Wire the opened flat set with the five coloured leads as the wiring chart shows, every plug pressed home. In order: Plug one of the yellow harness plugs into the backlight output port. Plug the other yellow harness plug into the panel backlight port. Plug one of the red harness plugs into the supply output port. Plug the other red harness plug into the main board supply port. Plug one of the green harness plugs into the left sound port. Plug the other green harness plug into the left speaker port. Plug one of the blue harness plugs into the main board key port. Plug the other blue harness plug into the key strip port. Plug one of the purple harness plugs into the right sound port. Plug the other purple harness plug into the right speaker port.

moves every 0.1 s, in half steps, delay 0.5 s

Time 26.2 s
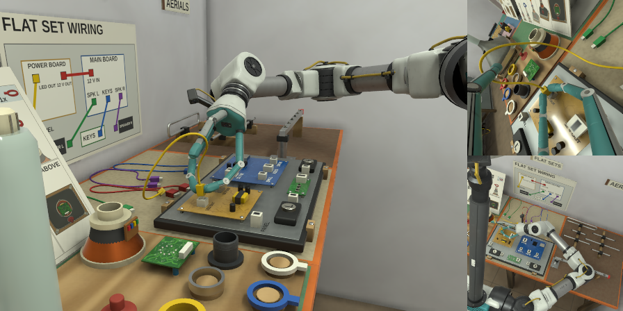C516 R487560405475560424508580560065t500404699i512505701m492500699e567526523

Rt500524499i512517506m513488496
Rt500524498i515519507
hold
Rt500523495i501500500
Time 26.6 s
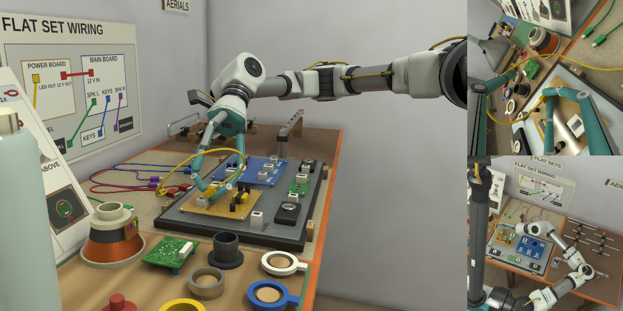C516 R487560405475560424509580560047t500434705i498500696m489520701e567526523

Rt500523494i495490496
Rt500518494i493486494
Rt500508497i497496498
Rt500508497i500503501
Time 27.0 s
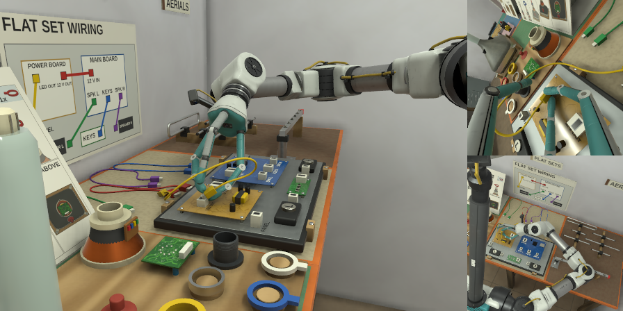C516 R487560405476560424509580560028t500468705i507504700m492520701e567526523

Rt500510496i500505502
Rt500511496i500503501
hold
hold
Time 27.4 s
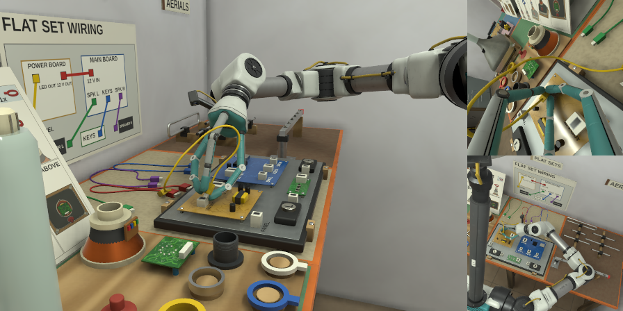C516 R488561405476560424509579560007t500495699i507501698m493517701e567526523

Rt500505498
Rt500487501i508504499m497502500
Rt500486503i508504500m495503500
Rt500478506m494504500
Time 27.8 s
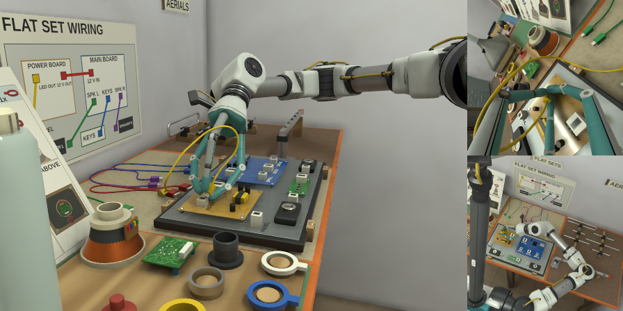C516 R487561405476560424509579560007t500500697i509505700m492518701e567526523

Rt500477505m495503501
Rt500477504m499500501
Rt500476503m500494500
Rt500476501m499491498
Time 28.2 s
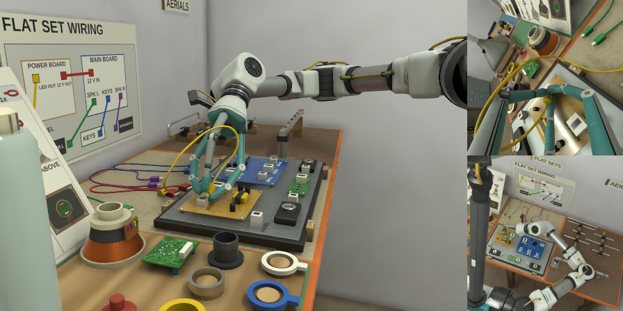C516 R487561405476560424509579560010t500498697i511506699m492518701e567526523

Rt500476500m499492498
Rt500476498
Rt500476497m499498500
Rt500479496m498498499
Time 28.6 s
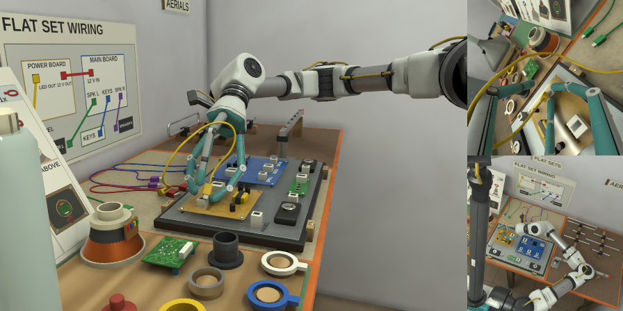C516 R487561405475560424509580560040t500466704i517510700m486522702e567526523

Rt500484497
Rt500489498
Rt500492499
Rt500495499
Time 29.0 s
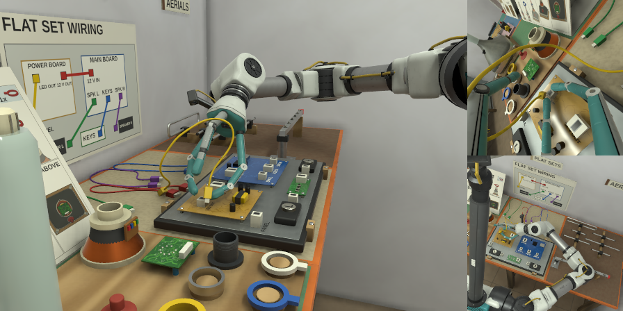C516 R487561405475560424509580560058t500433705i517510700m485512700e567526523

hold
hold
hold
hold
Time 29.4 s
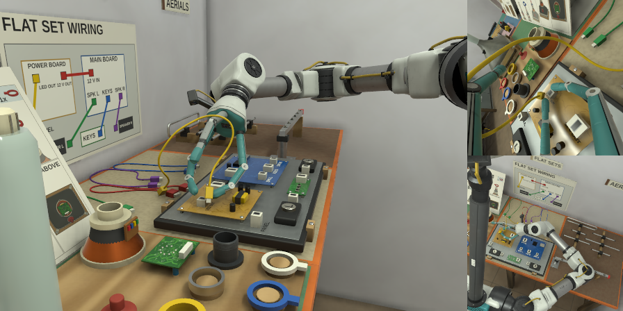C516 R487561405475560424509580560074t500408700i517510700m483510699e567526523

hold
hold
R503490503509500498500
R506480510518502494500e488454499
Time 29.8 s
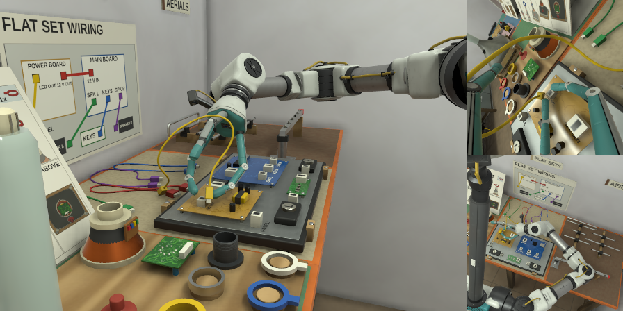C516 R487561405475560424509580560077t500404700i517510700m483510699e567526523

R509474515532504488500e471420491
R510474519544504482500e458396479
R508476518555506479500
R504478516562506477500
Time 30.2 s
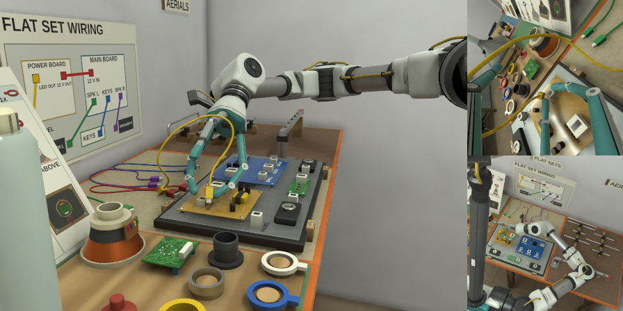C516 R487561405475560424509580560078t500404699i517510700m483510699e567526523

R504476509564508475500
R501476502567508474500
R500470500566510476500
R499464498564508477500
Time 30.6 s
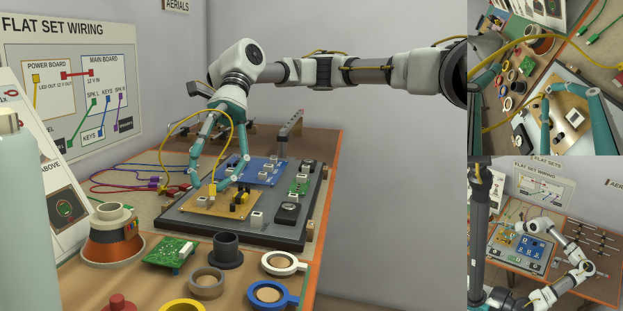C516 R488559408478570433513571570078t500404699i517509700m483510699e563516522

R500450498552506482500
R502440500539504485500
R503428503
R503424503e501456473
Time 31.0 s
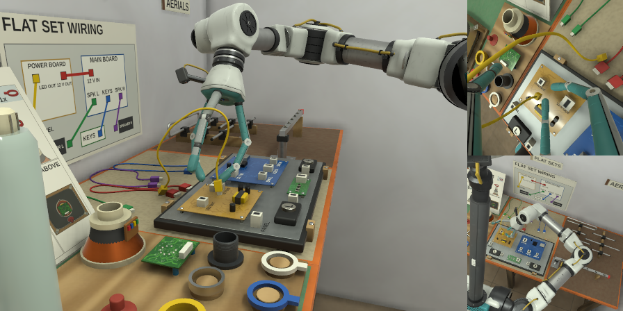C516 R489557412487591460523542588078t500403699i517509700m483510699e552497511

R503430503e506464485
R502440500
R502460499502500500500
hold
